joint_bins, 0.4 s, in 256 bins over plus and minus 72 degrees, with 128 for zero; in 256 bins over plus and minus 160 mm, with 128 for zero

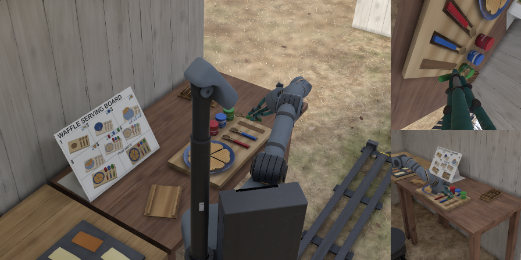R joints 44 -14 68 45 25 76 83, 750 -224 96, 47 48 -74, -50 84 23, 16. Torso joints 739. Base. Camera -1082 363 1468, 78 -14 -61, -17 -98 0

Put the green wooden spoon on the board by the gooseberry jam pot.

128 132 134 128 135 127 133 27 128 128 128 128
